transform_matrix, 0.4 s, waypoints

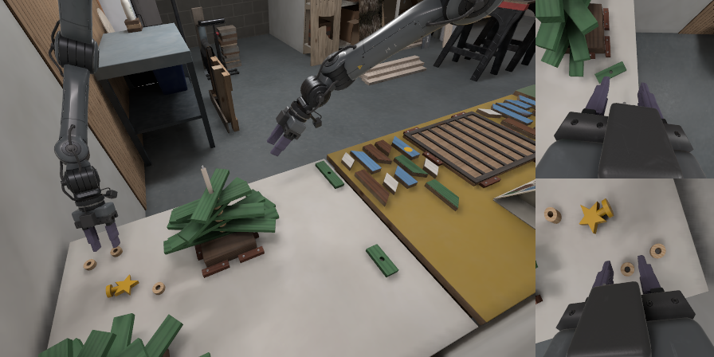R 410 -288 66, 44 24 -87, 48 -88 0, 46. L 9 130 215, 29 -54 -79, -88 -47 0, 52. Base. Camera 610 333 696, -66 -26 -70, -31 95 -6
right matrix: 0.759 0.483 0.437 0.410 0.419 -0.876 0.240 -0.288 0.499 0.002 -0.867 0.066; gripper: 0.046
left matrix: 0.375 -0.881 0.289 0.009 -0.699 -0.474 -0.535 0.130 0.608 -0.001 -0.794 0.215; gripper: 0.052
base: 0.000 0.000 0.000

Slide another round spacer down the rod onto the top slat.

right matrix: 0.759 0.483 0.437 0.410 0.420 -0.876 0.239 -0.289 0.498 0.002 -0.867 0.066
left matrix: 0.040 -0.999 0.027 -0.042 -0.818 -0.048 -0.574 0.171 0.574 0.001 -0.819 0.182
